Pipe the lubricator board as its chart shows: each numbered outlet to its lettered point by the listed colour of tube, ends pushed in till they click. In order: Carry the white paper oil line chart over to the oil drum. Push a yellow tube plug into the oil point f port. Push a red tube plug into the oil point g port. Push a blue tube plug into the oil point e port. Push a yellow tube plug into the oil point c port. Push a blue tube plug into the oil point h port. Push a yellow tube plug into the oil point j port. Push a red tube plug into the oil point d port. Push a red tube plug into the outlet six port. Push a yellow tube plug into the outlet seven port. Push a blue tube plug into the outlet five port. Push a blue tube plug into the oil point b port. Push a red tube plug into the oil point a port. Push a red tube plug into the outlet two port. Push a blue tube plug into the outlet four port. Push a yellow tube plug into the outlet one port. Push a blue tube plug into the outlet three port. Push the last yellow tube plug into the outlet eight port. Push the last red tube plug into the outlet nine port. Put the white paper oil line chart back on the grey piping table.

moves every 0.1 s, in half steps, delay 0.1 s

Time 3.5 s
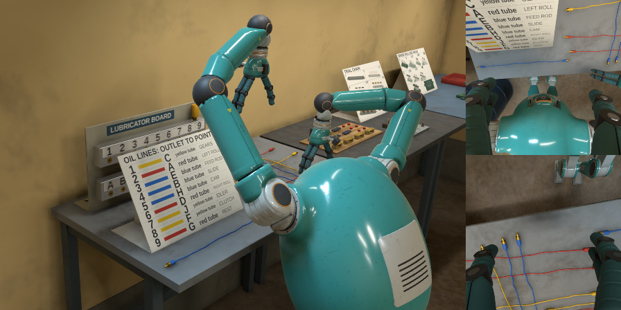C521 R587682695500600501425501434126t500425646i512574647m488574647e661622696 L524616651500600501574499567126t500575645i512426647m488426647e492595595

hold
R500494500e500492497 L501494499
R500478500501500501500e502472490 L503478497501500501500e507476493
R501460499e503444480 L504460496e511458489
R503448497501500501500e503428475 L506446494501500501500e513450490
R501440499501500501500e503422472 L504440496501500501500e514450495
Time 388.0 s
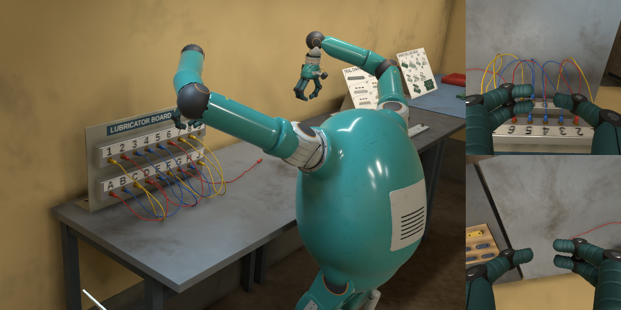C521 R581642768497600504423500436025t500479629i512520630m488520630e652608759 L471641659496600503436499423024t500521629i512480630m488480631e481599585

B502528510
B502531512
B502533513
B501535513
B501536513
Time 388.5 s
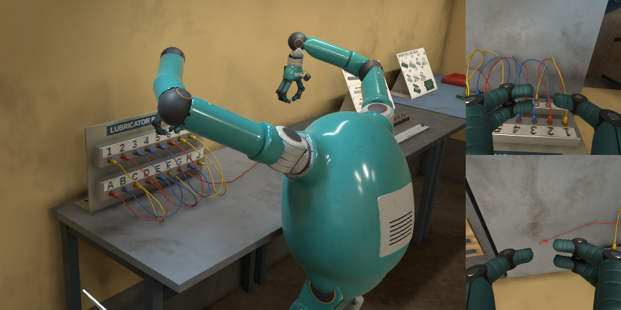C521 R563641758497600503426500433025t500479629i512520630m488520630e637608752 L458641644496600503439500421024t500521629i512480630m488480631e472599573

B502537514
B502536514
B502535513
B502534512
B502532511
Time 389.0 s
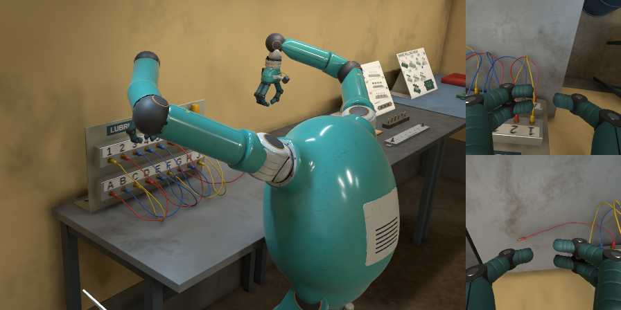C521 R542641743497600503429500429025t500479629i512520630m488520630e616608741 L442642624496600502443500418024t500521629i512480630m488480631e460599554

B501528511
B501525510
B501521508
B501517506
B501512504
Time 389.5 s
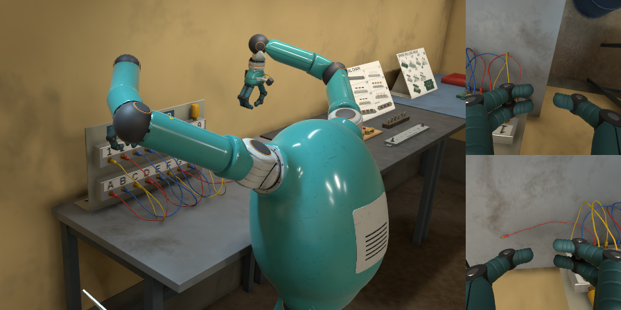C521 R526641731497600503432500427025t500479629i512520630m488520630e598608731 L431641608496600502446500416024t500521629i512480630m488480631e451599537

B501507503
hold
hold
hold
hold
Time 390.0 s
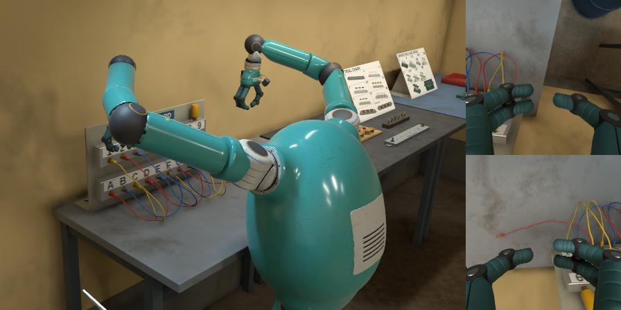C521 R524641730496600503432500426025t500479629i512520630m488520630e596608730 L430641607496600502447500415024t500521629i512480630m488480631e450599535

hold
R510534532501522502500
R522568563502544503500
R527582576504552502500
R526578575504552502500
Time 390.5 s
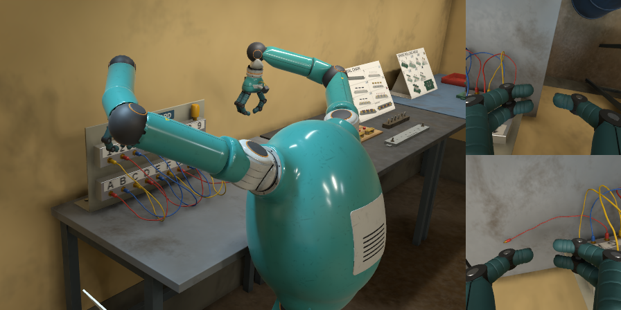C521 R527651738496600505418500442025t500479629i512520630m488520630e600611731 L430642607496600502447500415024t500521629i512480630m488480631e450599535

R525580573504552502500
R525578573504552502500
R524580576506552501500
R524580576506552501500e505522504
R525580573506552501500e498522504
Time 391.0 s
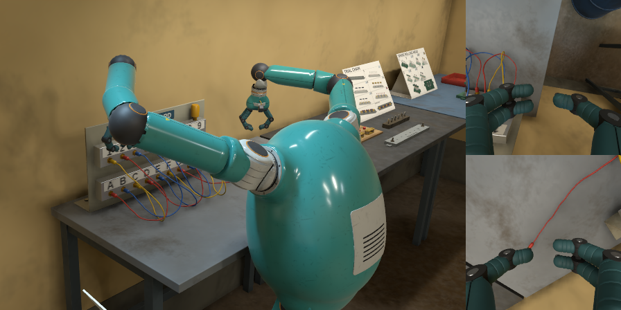C521 R534673759499600510401500489025t500479629i512520630m488520630e606619732 L430641607496600502447500415024t500521629i512480630m488480631e450599535

R525578573506552501500e492528506
R522578573504552499500e480532507
R524582571504550499500
R521586564504544499500
R516586550504534499500
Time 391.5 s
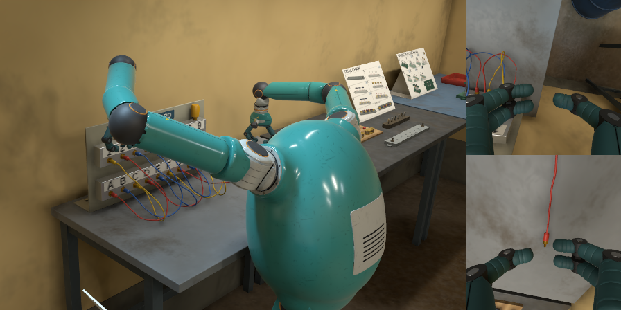C521 R541695779505599512407500537025t500479629i512520630m488520630e602627734 L430641607496600502447500415024t500521629i512480630m488480631e450599535

R508554529504520499500
R501516509
R500500500
hold
R499506498
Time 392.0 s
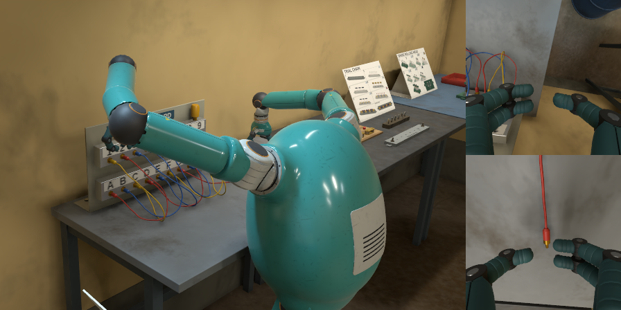C521 R543705784507599513413500549025t500479629i512520630m488520630e598634734 L430641607496600502447500415024t500521629i512480630m488480631e450599535

R496532501
R491556501
R493554500
R497538502
R500524500
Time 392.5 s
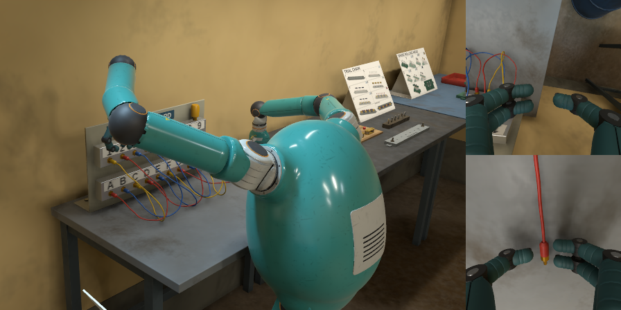C521 R542715785508599513413500548025t500479629i512520630m488520630e596638734 L430642607496600502447500415024t500521629i512480630m488480631e450599535

R502518499
hold
R502508499i500501502
hold
hold
Rt500505500i500497502m500495500
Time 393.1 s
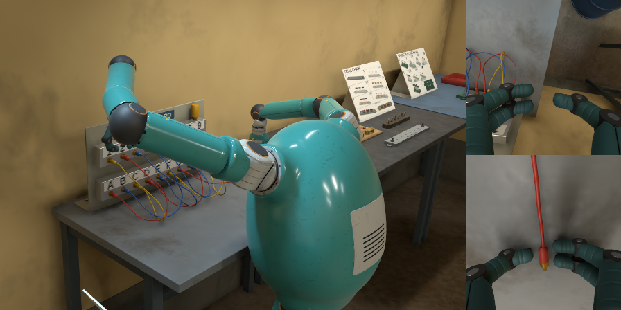C521 R542717785507599513413499549024t500479629i512519629m488520630e595640734 L430642607496600502447500415024t500521629i512480630m488480631e450599535

R503508500
Ri500497502
Rt500503501i500497502m500495500
Ri500497502m500495500
Rt500503500i500497502m500495500
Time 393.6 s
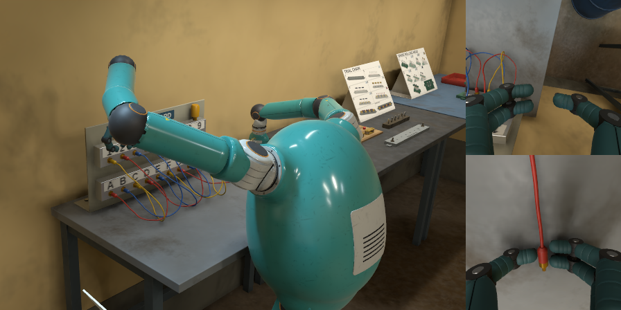C521 R541717785507599513413499549013t500484629i512515629m488514630e595640734 L430642607496600502447500415024t500521629i512480630m488480631e450599535

Rt500503500i500497502m500495500
Rt500498501i500497502m500501500
Ri500497502m500501500
Rt500498500i500497501
Rt500507497i500497499m500493497
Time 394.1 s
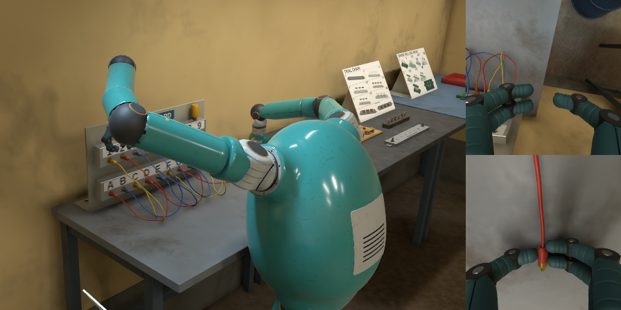C521 R541717785507599514413499549010t500485629i512511629m488512631e595640734 L430642607496600502447500415024t500521629i512480630m488480631e450599535

Rt500515492i500493496m500487493
Rt500519487i500488493m500484490
Rt500518488i500487493m500484491
hold
hold
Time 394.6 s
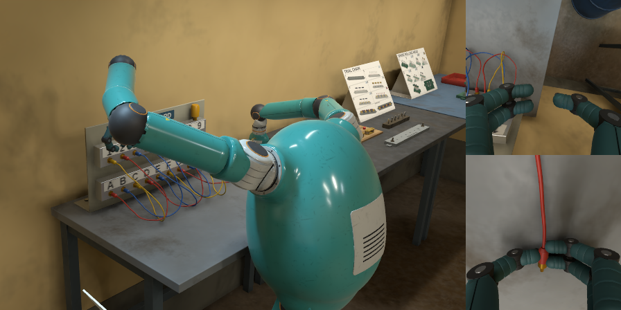C521 R541718785507599513413499549005t500488628i512510628m488510630e595640734 L430641607496600502447500415024t500521629i512480630m488480631e450599535

Ri500486493
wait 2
R499484496499498498500
R495460489499494498500e506472501
R478432476502484499500t500517489i500487493
R464422457503472498500t500514492i500489495m500487494
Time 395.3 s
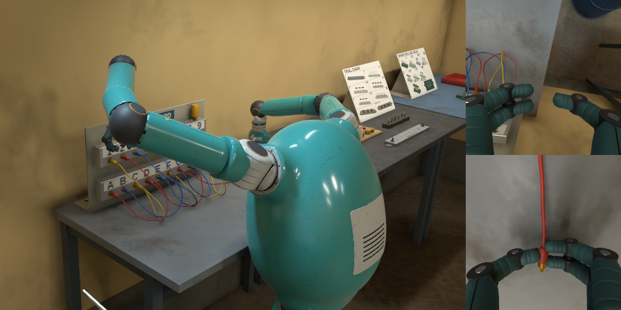C521 R539709783506599514410500543005t500488628i512510629m488510630e597635734 L430641607496600502447500415024t500521629i512480630m488480631e450599535

R452426443503464498500t500513492i500490495
R447432439502460499500m500487493
R446434438502460499500t500514491i500489494
R448430441502464499500
R450424447499466498500e478466496
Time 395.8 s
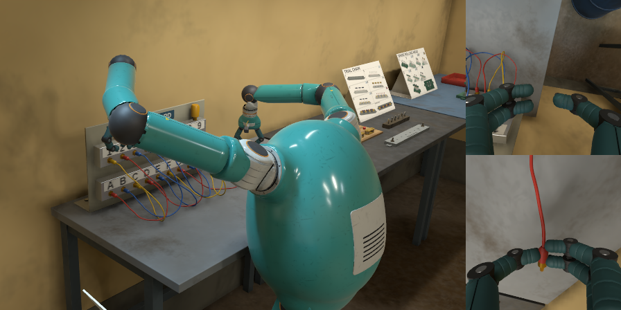C521 R527692768502598519401500512005t500488629i512510630m488510631e597628734 L430641607496600502447500415024t500521629i512480630m488480631e450599535

R453420450499466498500
R455420451499468498500
R455420451497470500500
R452426446497466500500
R449436438497460500500
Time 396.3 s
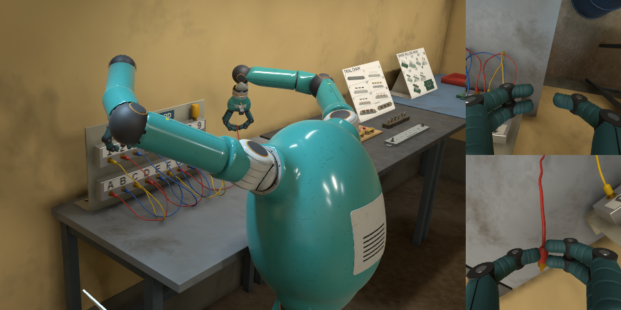C521 R512667752496598517403500477005t500488629i512510630m488510631e588618732 L430641607496600502447500415024t500521629i512480630m488480631e450599535

R446456428497456500500e464480491
R444476417500450500500e460486492
R444500414500448500500e455500492
R444520417497448500500e455510492
R447546439497456500500
